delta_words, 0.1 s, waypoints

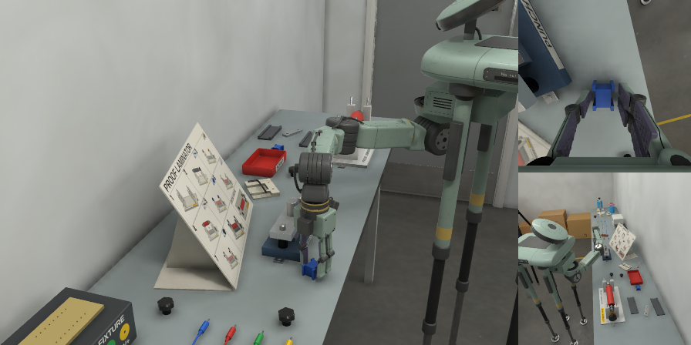R 111 703 1042, 0 100 0, 75 0 -66, 45. Base. Camera 735, -1 41 91, 100 3 0

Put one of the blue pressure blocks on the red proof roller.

R up 1 tipaway 0 close 25 B500500500
